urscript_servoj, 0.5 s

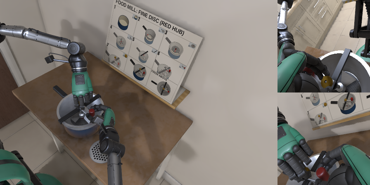R joints 39 73 -52 126 105 -16 34, 427 -71 151, -14 90 -42, 99 16 0, 18, tips 15 29 124, 24 61 125, 7 62 126, -10 41 65, -21 39 59. L joints 103 31 -99 92 130 -70 -73, 425 1 149, -1 0 -100, 57 82 -1, 19, tips 15 -29 124, 24 -64 125, 6 -64 125, -10 -40 65, -21 -39 58. Torso joints 238. Base. Camera 152 -478 804, 55 39 -74, 65 -75 10
servoj([0.6738, 1.2766, -0.9154, 2.1971, 1.8308, -0.2766, 0.5854]) # right
rq_move(208) # right
set_thumb([0.015, 0.029, 0.124]) # right
set_index([0.024, 0.061, 0.125]) # right
set_middle([0.007, 0.062, 0.126]) # right
set_ring([-0.010, 0.041, 0.065]) # right
set_little([-0.021, 0.039, 0.059]) # right
servoj([1.7958, 0.5460, -1.7199, 1.6113, 2.2684, -1.2236, -1.2668]) # left
rq_move(203) # left
set_thumb([0.015, -0.029, 0.124]) # left
set_index([0.024, -0.064, 0.125]) # left
set_middle([0.006, -0.064, 0.125]) # left
set_ring([-0.010, -0.040, 0.065]) # left
set_little([-0.021, -0.039, 0.058]) # left
set_torso([0.238])
set_base([0.000, 0.000, 0.0000])

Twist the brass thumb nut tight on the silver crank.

servoj([0.6733, 1.2788, -0.9129, 2.1977, 1.8359, -0.2776, 0.5823]) # right
rq_move(217) # right
set_thumb([0.015, 0.032, 0.125]) # right
set_index([0.024, 0.062, 0.125]) # right
set_middle([0.007, 0.060, 0.125]) # right
set_ring([-0.010, 0.041, 0.064]) # right
servoj([1.7713, 0.4661, -1.6920, 1.5086, 2.2875, -1.3819, -1.4610]) # left
rq_move(248) # left
set_thumb([0.020, -0.068, 0.105]) # left
set_index([0.021, -0.041, 0.116]) # left
set_middle([0.005, -0.043, 0.115]) # left
set_ring([-0.010, -0.040, 0.059]) # left
set_little([-0.020, -0.039, 0.054]) # left
set_base([0.000, 0.000, -0.0001])
